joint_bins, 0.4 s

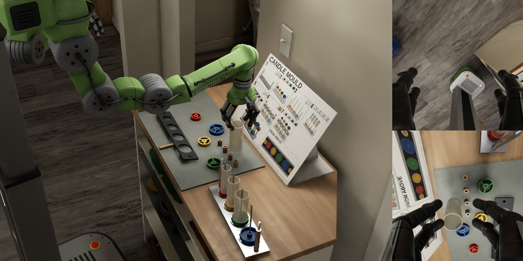R joints 10 17 46 45 128 138 -47, 589 -285 162, -1 0 -100, -97 26 1, 49, tips 19 -32 147, 18 33 147, -18 32 146, -18 -32 146. L joints 45 -21 93 46 106 164 -172, 363 479 249, 0 0 -100, 61 -79 0, 126, tips 18 74 147, 18 -74 147, -18 -74 147, -18 74 147. Torso joints 839. Base. Camera -302 -1359 1200, 44 66 -61, 83 -55 0

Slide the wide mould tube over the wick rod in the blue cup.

114 151 99 121 142 105 157 98 128 128 128 128 128 128 128 128 128 128 128 128 128 127 129 128 128 128 128 255 128 128 128 128 128 128 128 128 128 128 128 128 128 128 128 128
